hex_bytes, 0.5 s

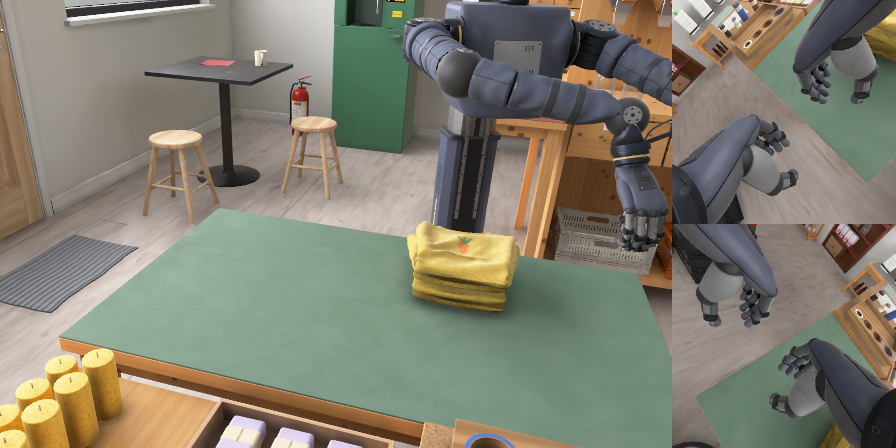R 579 444 934, 5 97 22, 18 21 -96, 36, tips 15 22 125, 21 72 125, 4 72 126, -13 73 122, -28 75 109. L 706 445 910, 3 97 23, 48 -21 85, 36, tips 15 -22 124, 21 -73 125, 4 -72 125, -13 -73 122, -28 -74 109. Base. Camera 583, 1 43 91, 100 -3 0

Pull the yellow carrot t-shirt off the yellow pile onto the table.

800800800800800800A0B8008008008008008008008008008008008008008008007FA8057F9800800800A158008008008008008008008008008008008008008008008008004E8
